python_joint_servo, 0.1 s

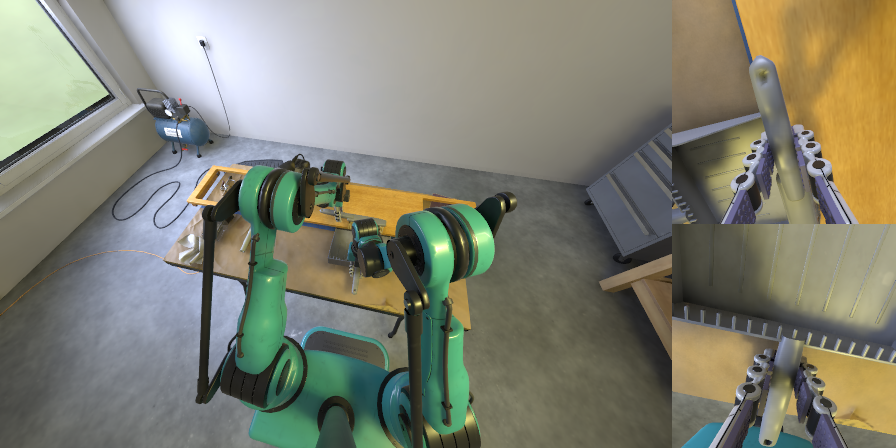R joints -26 37 157 3 96 24, 397 11 35, -12 -1 -99, 3 -100 0, 20. L joints -3 41 134 4 87 -86, 612 128 88, 4 -7 -100, 100 1 4, 21. Torso joints 100. Camera 46 16 856, 56 12 -82, 22 -98 0
right.servo_j([-0.450, 0.638, 2.741, 0.047, 1.680, 0.424])
right.gripper.move(0.020)
left.servo_j([-0.058, 0.724, 2.336, 0.068, 1.525, -1.508])
left.gripper.move(0.021)
torso.move(0.100)

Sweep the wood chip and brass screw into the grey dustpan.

right.servo_j([-0.452, 0.634, 2.742, 0.044, 1.674, 0.425])
right.gripper.move(0.000)
left.servo_j([-0.035, 0.634, 2.293, 0.076, 1.540, -1.529])
left.gripper.move(0.000)
